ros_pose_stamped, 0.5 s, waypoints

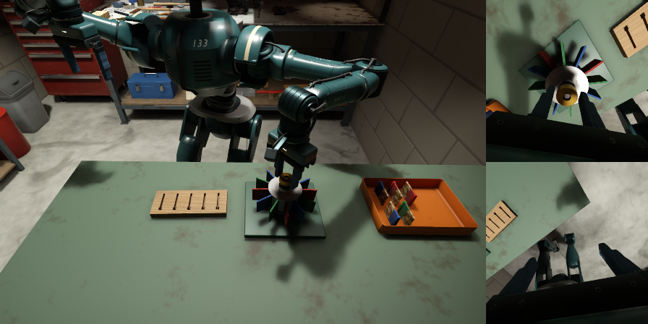R 344 -157 309, 0 0 -100, 0 -100 0, 110. L 346 418 131, 0 0 -100, -45 -89 0, 44. Base. Camera 801 503 598, -67 -30 -67, -41 91 0
right_pose: {position: {x: 0.3443, y: -0.1573, z: 0.3091}, orientation: {x: 1.000, y: 0.000, z: 0.000, w: 0.000}}
right_gripper: {position: 0.1100}
left_pose: {position: {x: 0.3461, y: 0.4182, z: 0.1314}, orientation: {x: -0.972, y: 0.233, z: 0.000, w: 0.002}}
left_gripper: {position: 0.0437}
base: {forward: 0.0000, left: 0.0000, turn_left: 0.000}

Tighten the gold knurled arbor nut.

left_pose: {position: {x: 0.3462, y: 0.4182, z: 0.1311}, orientation: {x: -0.945, y: -0.326, z: 0.001, w: 0.002}}
base: {forward: -0.0002, left: -0.0001, turn_left: 0.000}
